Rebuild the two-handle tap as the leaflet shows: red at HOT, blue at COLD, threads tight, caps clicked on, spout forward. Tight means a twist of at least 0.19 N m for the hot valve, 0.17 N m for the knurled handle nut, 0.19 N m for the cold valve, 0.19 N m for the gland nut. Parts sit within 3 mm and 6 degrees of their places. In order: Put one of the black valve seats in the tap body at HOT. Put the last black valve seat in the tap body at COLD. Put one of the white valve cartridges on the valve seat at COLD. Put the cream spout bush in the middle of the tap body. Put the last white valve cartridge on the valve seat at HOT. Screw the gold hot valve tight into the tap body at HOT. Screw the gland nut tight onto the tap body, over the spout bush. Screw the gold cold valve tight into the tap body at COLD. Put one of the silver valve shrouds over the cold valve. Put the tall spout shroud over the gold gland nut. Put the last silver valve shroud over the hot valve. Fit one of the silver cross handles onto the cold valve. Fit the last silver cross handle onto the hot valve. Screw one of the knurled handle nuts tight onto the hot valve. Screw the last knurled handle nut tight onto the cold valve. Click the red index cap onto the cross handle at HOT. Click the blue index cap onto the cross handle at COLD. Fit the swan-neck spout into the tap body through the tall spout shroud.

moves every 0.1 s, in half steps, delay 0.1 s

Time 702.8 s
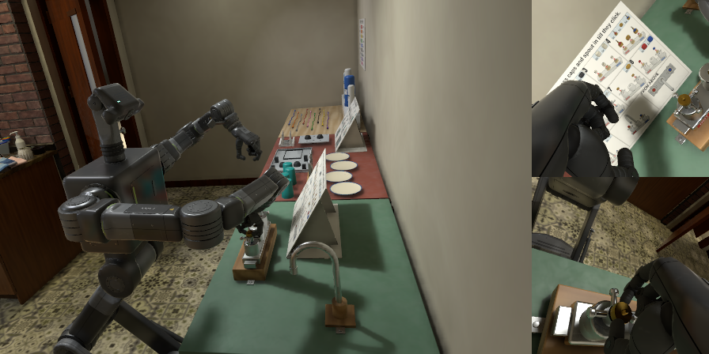C521 R469652511500600499419501559010t517530606i518563608m506545562r490542556l478542551e449600436 L471613583500600500413500549019t517477607i517429608m507457574r490460566l479461560e402597649

R503502493502614501500e464470411
R503500493500606500500e466448431
R502500491501590498500e474436459
R502502491501578498500e479426478
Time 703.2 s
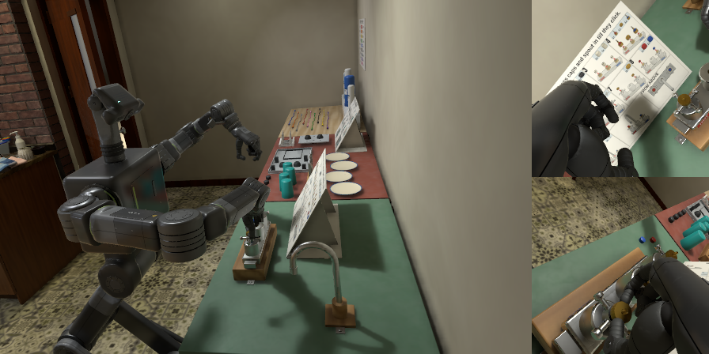C521 R469652511500600499486501599010t518530606i518564608m506545562r490542556l478542551e442594419 L471613583500600500413500549019t517477607i517429608m507457574r490460566l479461560e402597649

R502502491500572500500e485426496
R500502490502566501500e490432510
R500502490502562501500e493464502
R499502492500560500500e501512493
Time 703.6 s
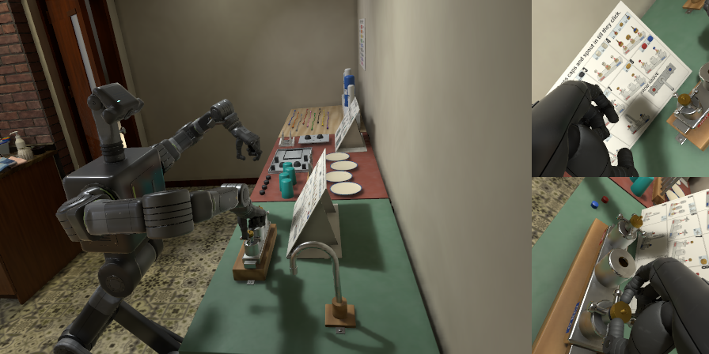C521 R469652511500600500537500593010t519530606i518564608m506545562r490542556l478542551e438579417 L471613584500600500413500549019t517477607i517429608m507457574r490460566l479461560e402597649

R498502490499570502500e509558495
R498502490500588500500e520574511
R498502490500602500500e528550538
R499500492498610499500
